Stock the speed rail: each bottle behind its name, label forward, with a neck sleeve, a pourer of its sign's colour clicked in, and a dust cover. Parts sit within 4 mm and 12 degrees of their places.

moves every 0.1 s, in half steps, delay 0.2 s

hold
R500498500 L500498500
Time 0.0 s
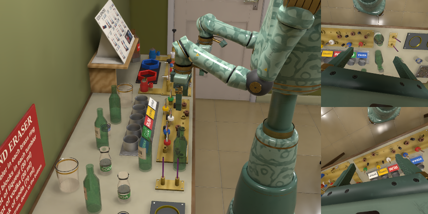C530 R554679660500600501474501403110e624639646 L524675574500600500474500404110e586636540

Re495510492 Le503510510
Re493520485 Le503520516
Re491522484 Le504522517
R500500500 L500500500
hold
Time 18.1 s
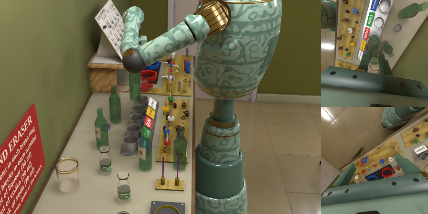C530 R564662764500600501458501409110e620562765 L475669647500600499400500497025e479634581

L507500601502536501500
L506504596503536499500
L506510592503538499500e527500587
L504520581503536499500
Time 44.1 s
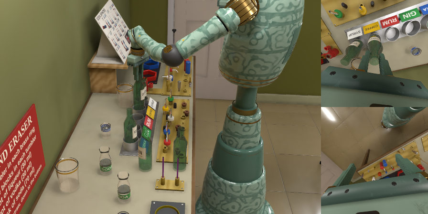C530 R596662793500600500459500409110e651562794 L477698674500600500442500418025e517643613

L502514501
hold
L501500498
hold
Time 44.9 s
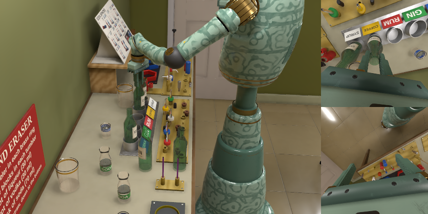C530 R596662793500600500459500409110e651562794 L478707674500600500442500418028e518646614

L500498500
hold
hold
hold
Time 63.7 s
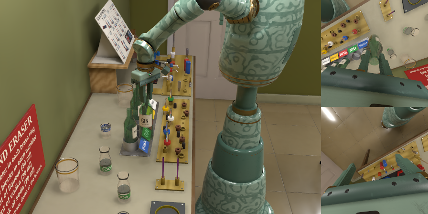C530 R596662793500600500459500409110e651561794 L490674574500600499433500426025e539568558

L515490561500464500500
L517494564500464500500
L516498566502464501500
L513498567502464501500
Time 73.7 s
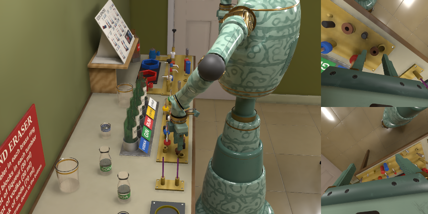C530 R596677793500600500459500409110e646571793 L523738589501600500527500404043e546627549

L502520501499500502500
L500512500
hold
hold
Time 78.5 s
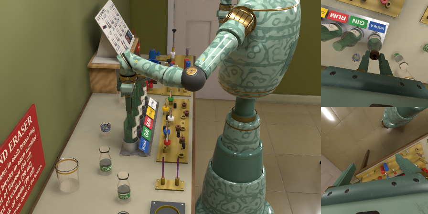C530 R596677793500600500459500409110e646571792 L471699603500600500492500400025e533646565

hold
hold
hold
L530494499500506500500
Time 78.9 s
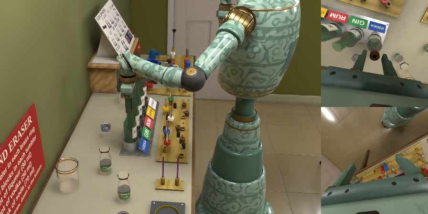C530 R596677793500600500459500409110e646571792 L471700603500600500492500400041e533646565

L563492498500512500500e535474458
L587508503500518500500
L599528510501522498500
L598544513501522498500
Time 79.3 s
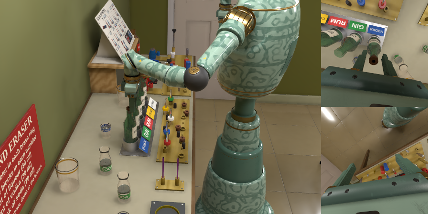C530 R596677793500600500459500409110e646570792 L477699602500600500488500401041e537643560

L594552516501522498500e541494475
L592556517501522498500
L592558517500520500500
L588558516500520500500
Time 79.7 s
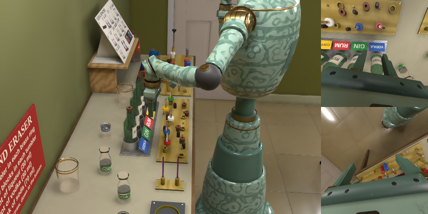C530 R596677793500600500459500409110e646570792 L496706605500600500474500404041e546639553

L586562515501522498500
L582570516501522498500e549548506
L572574514500522500500e553554512
L550570508500520500500e541548516
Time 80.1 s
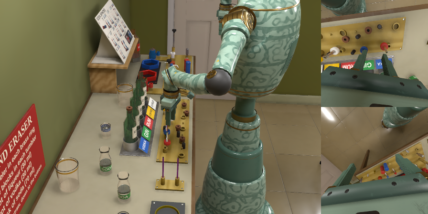C530 R596677793500600500459500409110e646570792 L518721609500600500456500410041e555643551

L528558504500514500500
L510532502500508500500
L502510501
hold
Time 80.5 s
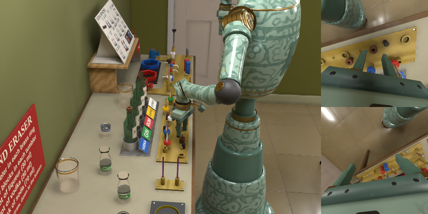C530 R596677793500600500459500409110e646571792 L529736611500600500444500417041e564654554

hold
L501512503500498500500
L501526503
L500528500
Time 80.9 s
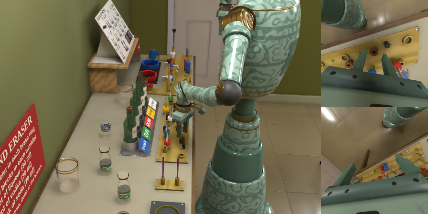C530 R596677793500600500459500409110e646570792 L529738611500600500443500418041e564655554

L500524500
L500514500
hold
hold
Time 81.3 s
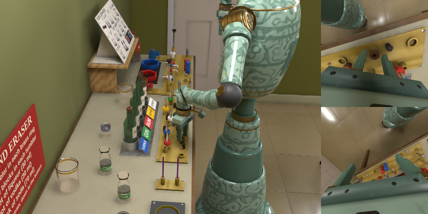C530 R596677793500600500459500409110e646570792 L529743611501600500444500417041e566658556

L502498501500500500480
hold
hold
hold
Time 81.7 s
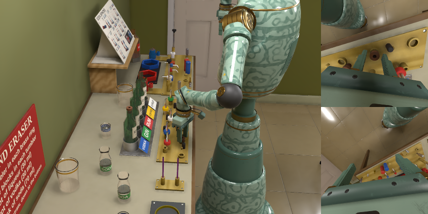C530 R596677793500600500459500409110e646570792 L529744612500600500444500417032e566659557

hold
L500500500500500500495
hold
hold
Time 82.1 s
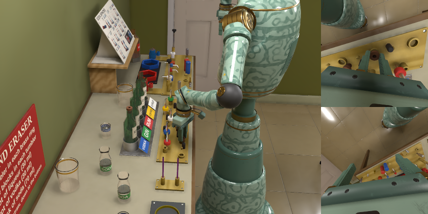C530 R596677793500600500459500409110e646570792 L530744612500600500443500417025e566659557

L500468500500494500500
L496436500500488500500
L482418504500484500500
L464408510500482500500
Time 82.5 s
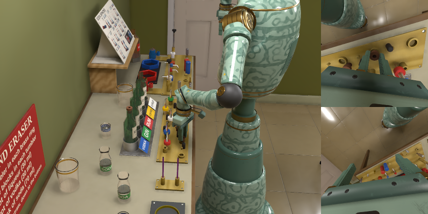C530 R596677793500600500459500409110e646571792 L530743612501600500444500417025e565657556

L445410516500482500500
L433422520501482498500e449486511
L423426522501480498500e447498521
L421432522500480500500
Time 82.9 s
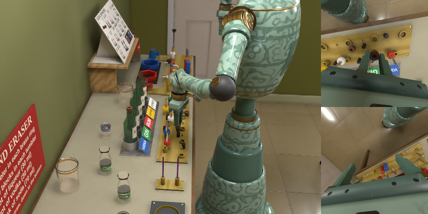C530 R596677793500600500459500409110e646570792 L522722613500600500456500410025e557648553

L419434523500482500500
L418434525500482500500
L418438525500482500500
L414440523499482502500e442504546
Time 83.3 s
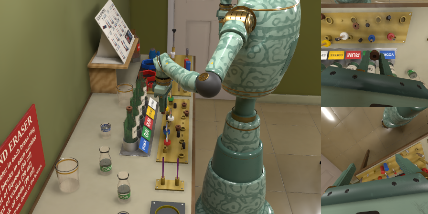C530 R596677793500600500459500409110e646570793 L505707618501600500470500405025e544648558

L412446523499482502500e444506552
L411454520501482503500e445502554
L422472515502484501500e456502550
L439488509499488502500e467504541
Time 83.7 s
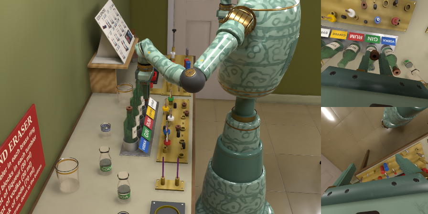C530 R596677793500600500459500409110e646570793 L486694623501600500483500401025e531648568

L466496504499494502500
L491500501
hold
hold
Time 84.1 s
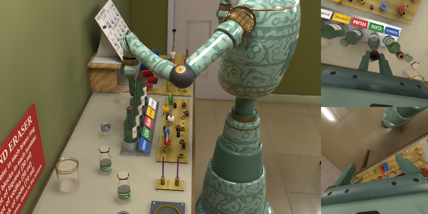C530 R596678793500600500459500409110e646570792 L473690626501600500492500400025e524649577

hold
hold
L502512501
L501524503
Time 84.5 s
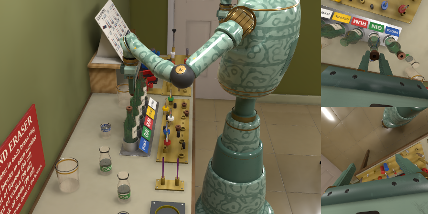C530 R596677793500600500459500409110e646570792 L473690626501600500492500400025e524649577

L501528503
L502528501
L501528498
L500526500
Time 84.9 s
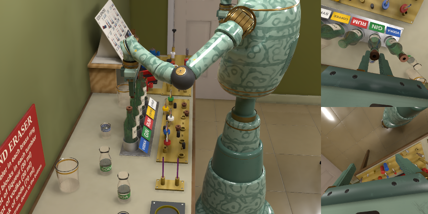C530 R596677793500600500459500409110e646570792 L473694626501600500492500400025e525651578

L500516500
hold
hold
hold
